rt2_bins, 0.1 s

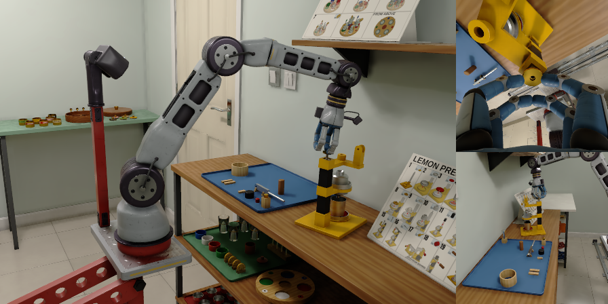R 841 -159 1084, -17 12 -98, -55 -83 -1, 23, tips 18 -18 131, 18 21 131, -18 7 130, -18 -6 130. Base. Camera -102 -1180 1449, 49 83 -26, 86 -50 1

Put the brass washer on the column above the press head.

0 128 128 127 128 128 128 238 128 128 128 128 128 128 128 128 128 128 128 128 128 128 128
